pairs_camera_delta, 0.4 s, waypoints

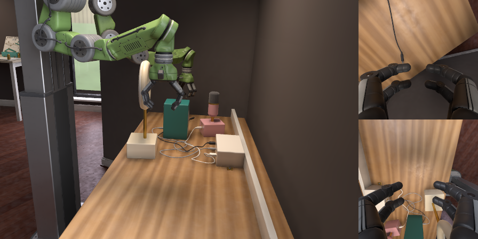R -57 -44 999, -4 95 30, -100 -4 1, 60, tips 19 -38 138, 18 38 139, -18 38 139, -18 -39 139. L 36 -137 1776, -5 95 30, -70 -25 67, 27, tips 18 21 130, 18 -22 130, -18 -21 130, -18 21 130. Base. Camera 1292, 4 -95 -30

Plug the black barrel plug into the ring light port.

R: position x=+0 y=+0 z=+1 grip=-1 thumb thumb_x=+0 thumb_y=-1 thumb_z=+0 index index_x=+0 index_y=+0 index_z=+0 middle middle_x=+0 middle_y=+0 middle_z=+0 ring ring_x=+0 ring_y=+0 ring_z=+0 | L: position x=+28 y=+112 z=-26 rotation rx=+0.2 ry=-2.6 rz=-1.7 grip=+1 thumb thumb_x=+0 thumb_y=+0 thumb_z=+0 index index_x=+0 index_y=+0 index_z=+0 middle middle_x=+0 middle_y=+0 middle_z=+0 ring ring_x=+0 ring_y=+0 ring_z=+0 | base forward=+0 left=+0 turn_left=+0.0
